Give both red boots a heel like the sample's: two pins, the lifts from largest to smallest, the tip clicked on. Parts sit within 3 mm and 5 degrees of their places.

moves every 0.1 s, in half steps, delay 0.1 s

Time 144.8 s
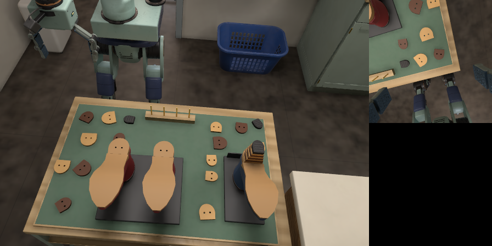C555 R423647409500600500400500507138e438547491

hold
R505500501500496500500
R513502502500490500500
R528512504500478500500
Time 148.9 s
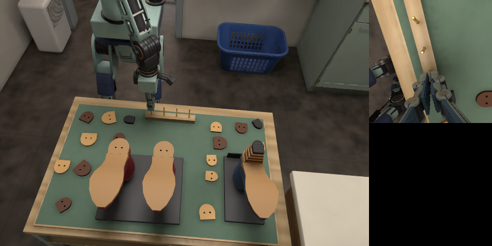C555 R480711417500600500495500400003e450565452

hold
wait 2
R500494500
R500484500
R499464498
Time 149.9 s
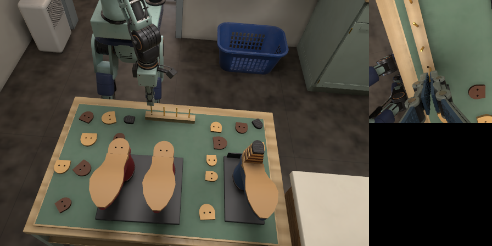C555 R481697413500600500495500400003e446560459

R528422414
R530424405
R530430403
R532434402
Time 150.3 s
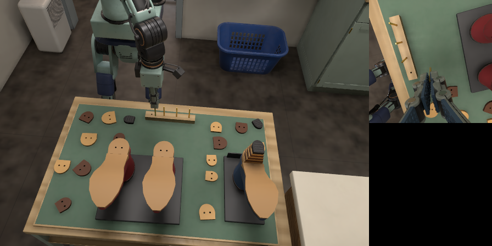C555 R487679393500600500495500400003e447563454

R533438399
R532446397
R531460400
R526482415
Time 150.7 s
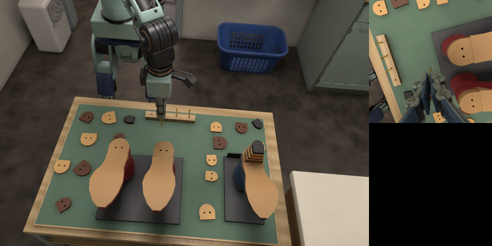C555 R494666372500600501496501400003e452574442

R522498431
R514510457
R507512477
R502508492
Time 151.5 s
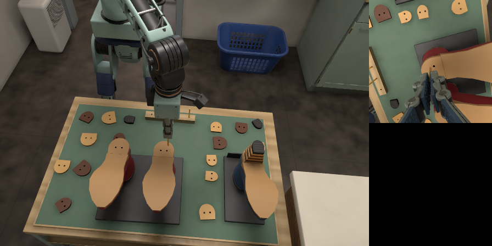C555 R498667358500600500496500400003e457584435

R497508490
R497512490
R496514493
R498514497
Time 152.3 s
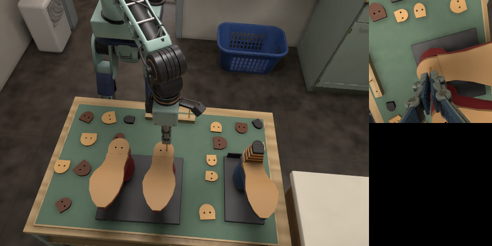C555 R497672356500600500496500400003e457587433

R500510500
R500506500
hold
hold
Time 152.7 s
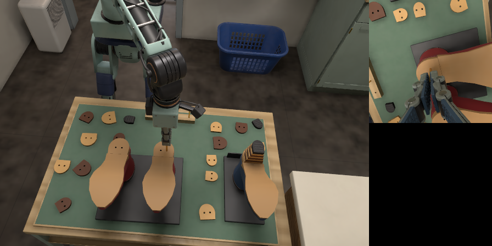C555 R497673356500600500495500400003e457587433

hold
R500504500
R500508500
R500510500
R500508500
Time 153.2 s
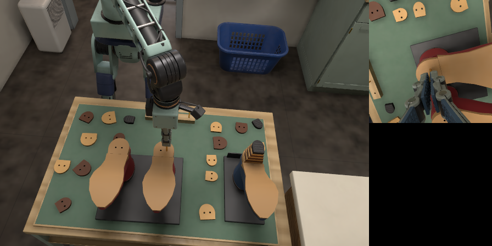C555 R497675356500600500495500400003e457587433

R500506500
R500504500500500500511
hold
hold
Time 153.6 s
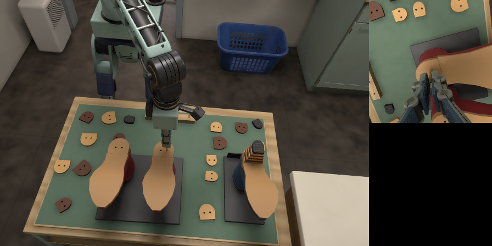C555 R497676356500600500495500400017e457588433

hold
hold
hold
hold
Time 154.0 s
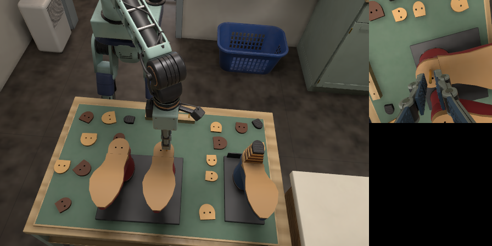C555 R497676356500600500495500400017e457588433

hold
hold
hold
R500494500
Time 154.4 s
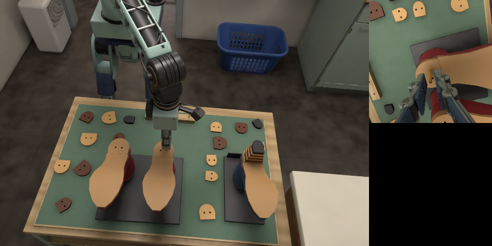C555 R497675356500600500495500400017e457588433

R501484502
R500470507
R501460518500502500500
R503470545
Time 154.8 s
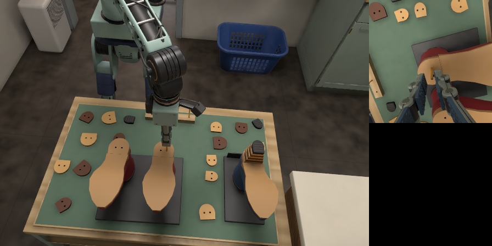C555 R497671357500600500495500400017e457586434

R505492571500502500509
R508516591
R511536605
R514552606
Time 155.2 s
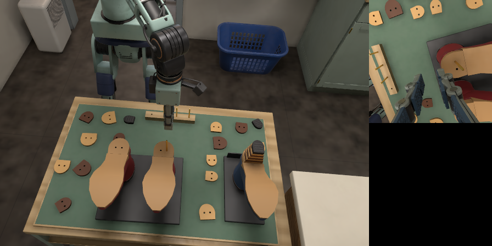C555 R499672377500600499494499400026e453571446

R514562606e496470533
R514566601503498501500
R512568598
R512568591
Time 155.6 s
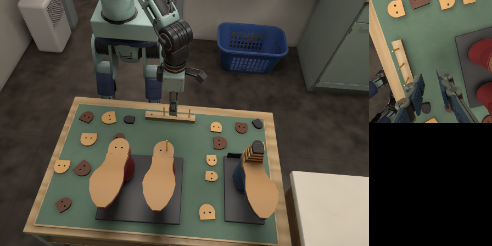C555 R502687399500600500495500400026e454565453

R511566584
R508558565
R508548544
R505536527
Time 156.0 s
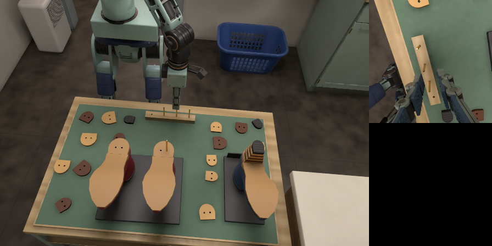C555 R504700414500600500495500400026e458565453

R502522511
R499510503500498500500
hold
hold
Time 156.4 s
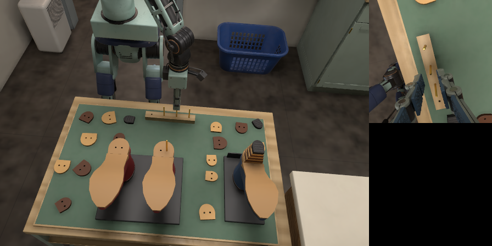C555 R504703416500600500495500400026e460566452

R502510499500500500496
R502520499
R502528499
R499530498
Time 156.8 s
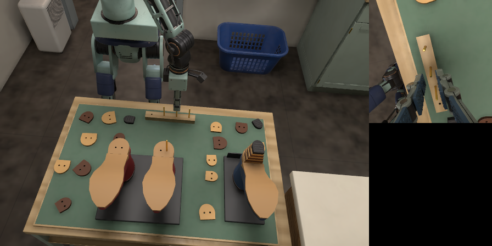C555 R505706416500600500495500400022e461568450

R500526500
R500518500
R500510500
R500506500
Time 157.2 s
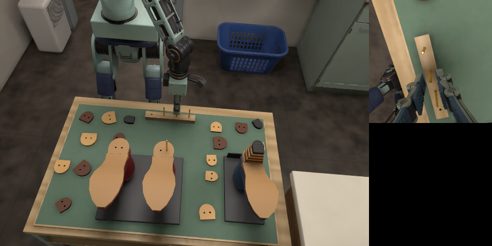C555 R505711416500600500495500400022e463571448

hold
hold
R500500500500500500478
hold
hold
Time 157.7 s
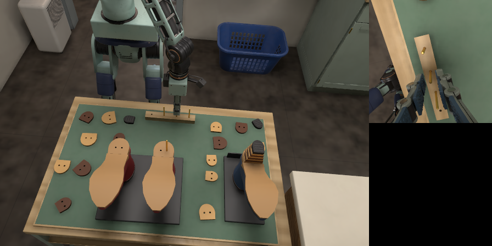C555 R505711416500600500495500400022e463571448

hold
hold
hold
hold
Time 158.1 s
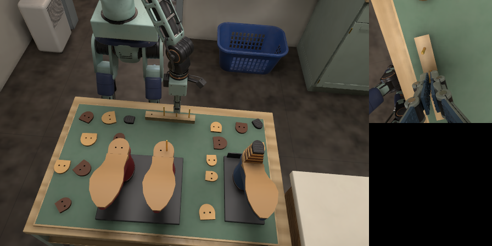C555 R505711416500600500495500400003e463571448

hold
hold
hold
R498494501
R498484501
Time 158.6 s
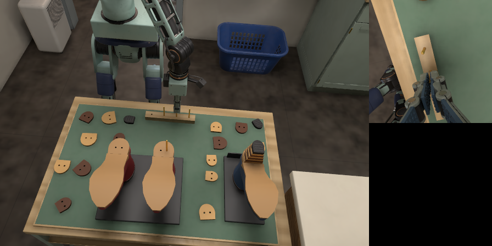C555 R505711416500600500495500400003e463571448

R499466498
R499448494
R495436473
R491430450
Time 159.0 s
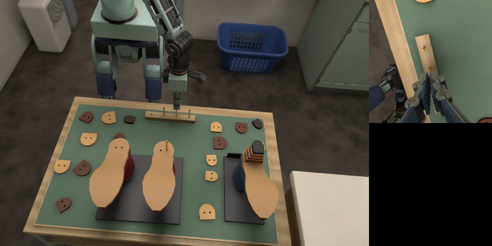C555 R504702414500600500496500400003e458566453

R488426428
R484422414
R481424409
R481428406
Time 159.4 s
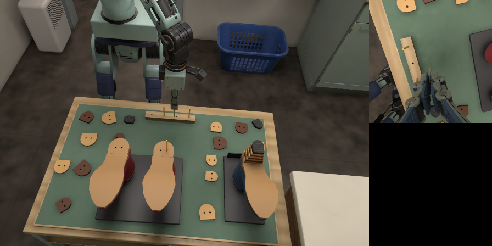C555 R501685398500600500495500400003e453566452

R483430405
R481430402
R479434403
R482442411
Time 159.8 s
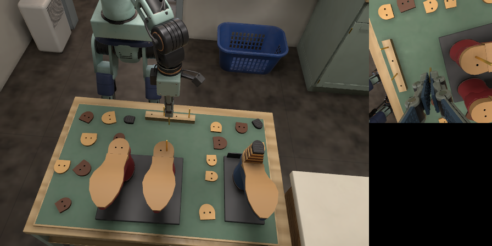C555 R497669377500600501496501400003e451572445

R487452424
R489466439
R491486454
R494506471
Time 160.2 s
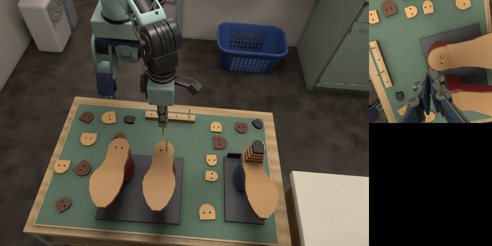C555 R493659361500600500496500400003e454580438

R499526487
R501538497
R500536500
R500524500
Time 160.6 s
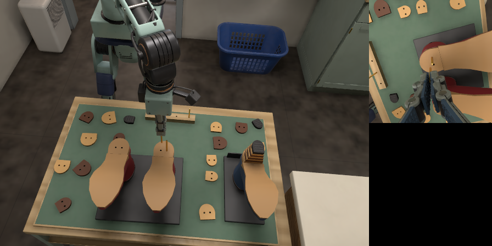C555 R493664359500600500496500400003e454582436

R500512500
hold
hold
R498502497
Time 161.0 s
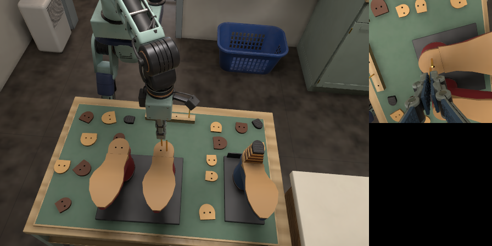C555 R493668358500600500496500400003e454583436

R498506492
R497508490
R496510493
R498508497
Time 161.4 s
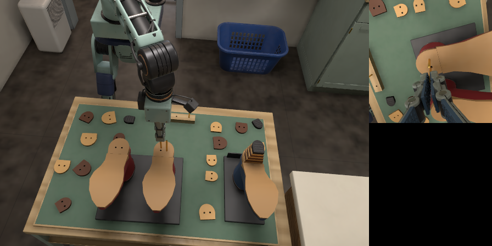C555 R492669357500600500496500400003e454584435

R499508498
R499508498
R500510500
R500512500
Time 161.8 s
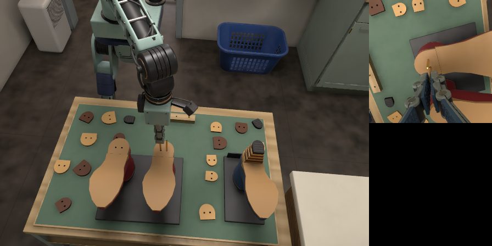C555 R492671357500600500496500400003e454585434

R500512500
hold
R500502500
hold
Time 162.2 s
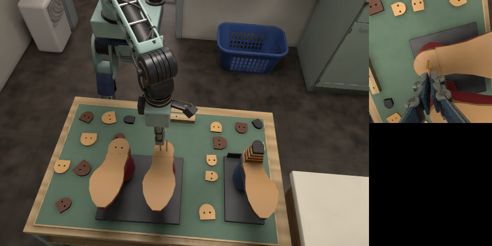C555 R492673357500600500496500400003e454585434

hold
R500504500
R500510500
R500510500
R500508500
hold
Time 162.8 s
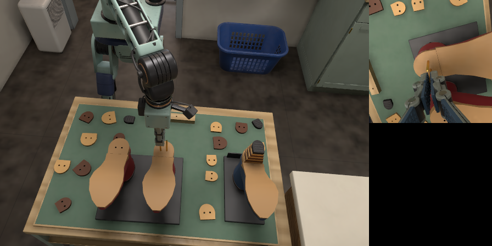C555 R492675357500600500496500400003e454586433

R500502500500500500511
hold
hold
hold
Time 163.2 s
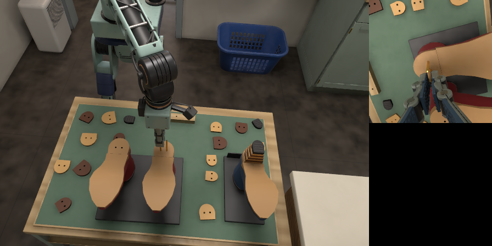C555 R492675357500600500496500400011e454586433

hold
hold
hold
hold
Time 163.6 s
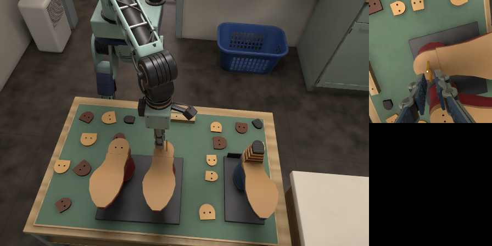C555 R492675357500600500496500400017e454586433

R500494500
R500486500
R500470507
R498462520
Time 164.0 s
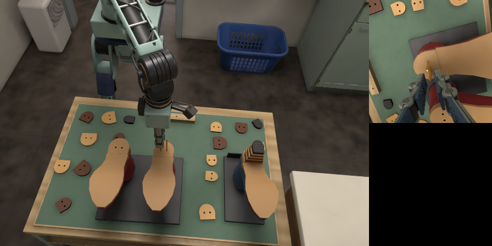C555 R492673357500600500496500400017e454584434

R497470546
R498492571500500500509
R499518592
R500540602
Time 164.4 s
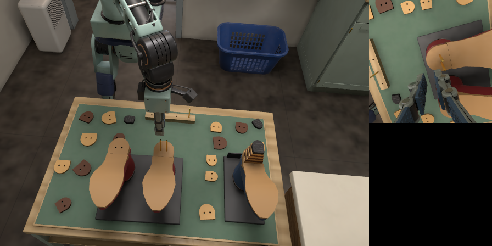C555 R492669369500600499496499400017e450572444

R500554605
R500562605
R499566603
R501568599
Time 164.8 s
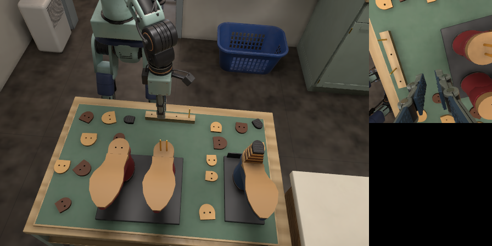C555 R492681392500600499495499400026e449564454

R501568595
R499566584
R499558566502500499500
R502550546
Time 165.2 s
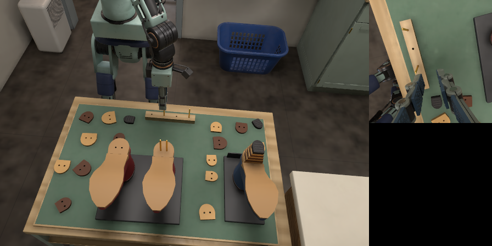C555 R492696411500600499495499400026e452562457

R500538528
R500522512
R499510503
hold
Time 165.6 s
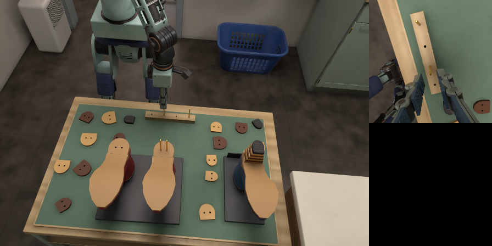C555 R492703417500600500495500400026e454563455

hold
hold
R500508500500500500496
R500520500
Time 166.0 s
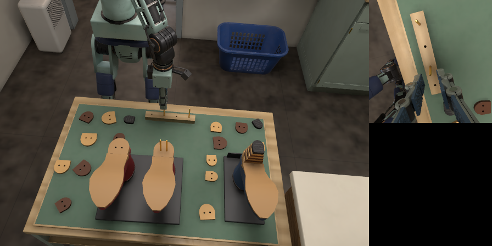C555 R492704417500600500495500400025e454564454

R500526500
R500526500
R500524500
R500518500
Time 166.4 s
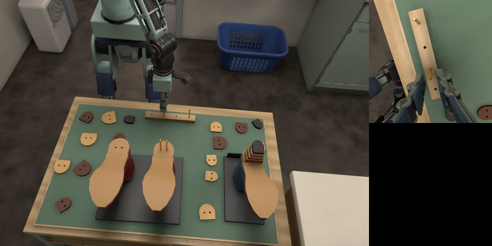C555 R492709417500600500495500400022e456567451

R500512500
R500506500
hold
hold
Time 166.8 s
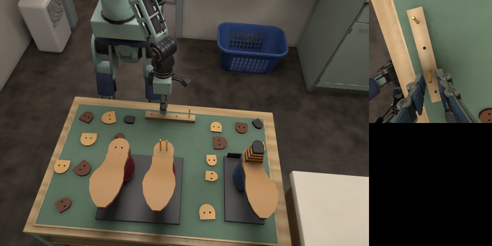C555 R492711417500600500495500400022e456568450

R500500500500500500478
hold
hold
hold
hold
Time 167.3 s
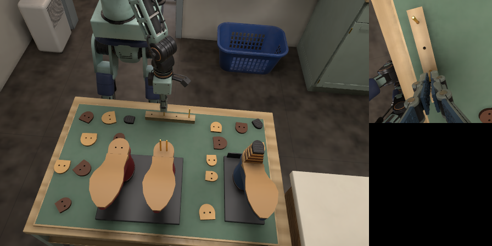C555 R492711417500600500495500400004e456568450

hold
hold
hold
hold
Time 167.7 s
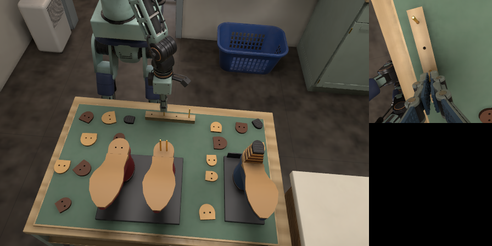C555 R492711417500600500495500400003e456568450

hold
R500492500
R500482500
R499460498
R496438493
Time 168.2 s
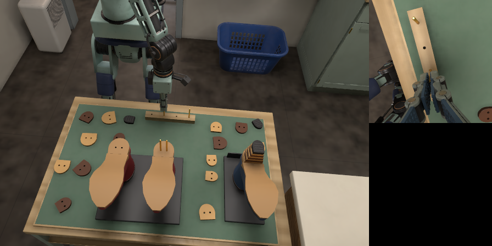C555 R492708417500600500495500400003e455565453

R486420473
R476410452
R466410432
R460418421
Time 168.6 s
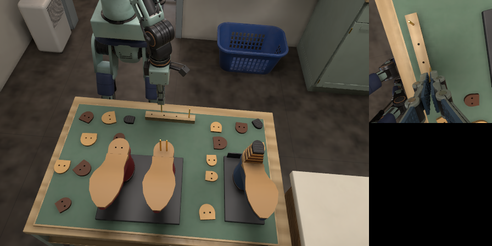C555 R488690409501600500495500400003e447559460

R454424411
R452434408
R451444401e473522467
R447452396
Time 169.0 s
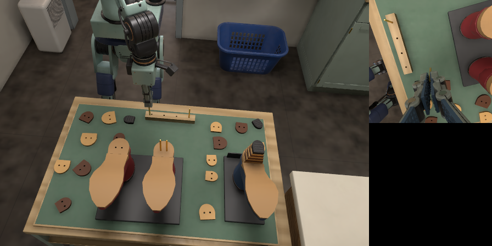C555 R479675392501600500495500400003e443560458

R446462397
R449472402
R458486418
R468498435
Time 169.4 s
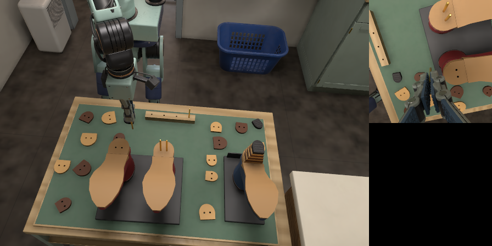C555 R467666368501600501495501400003e438571445

R480508458
R489510481
R496506493
hold
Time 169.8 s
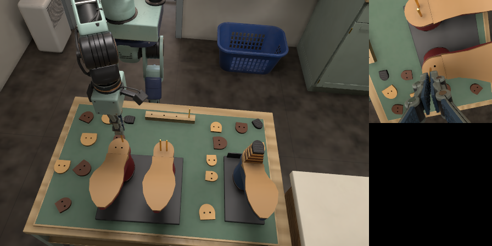C555 R463667360500600500495500400003e437575441

hold
hold
R498504497
R498508492
R497512490
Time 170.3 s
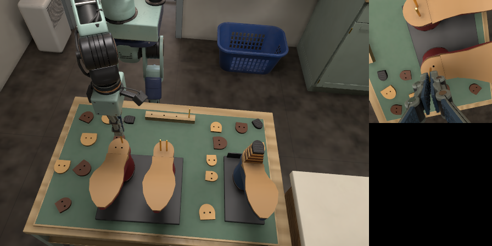C555 R462668359500600500495500400003e437576441

R499512494
R500512496
R499512498
R500512500
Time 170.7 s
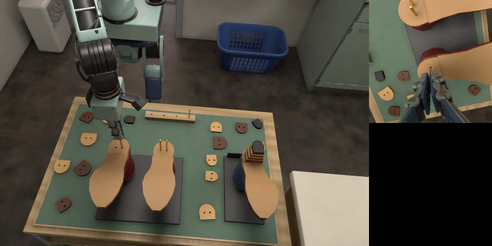C555 R462670358500600500495500400003e437577439

R500512500
R500512500
R500512500
hold
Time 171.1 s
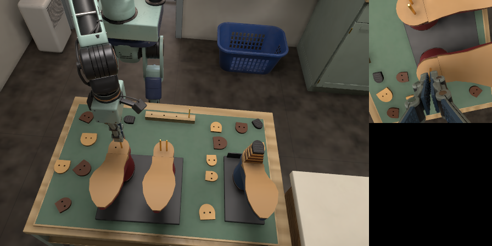C555 R462673358500600500495500400003e437578439

hold
hold
R500504500
R500510500
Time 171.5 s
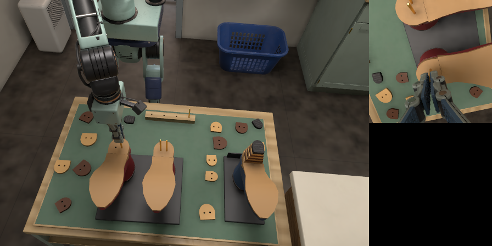C555 R462674358500600500495500400003e437578439

R500510500
R500508500
hold
R500504500500502500511
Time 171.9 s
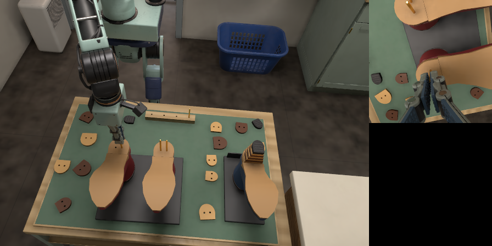C555 R462675358500600500495500400003e437579438

hold
hold
hold
hold
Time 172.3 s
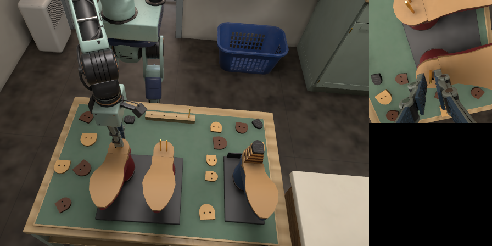C555 R462676358500600500495500400017e437579438

hold
hold
R500492500
R501484502
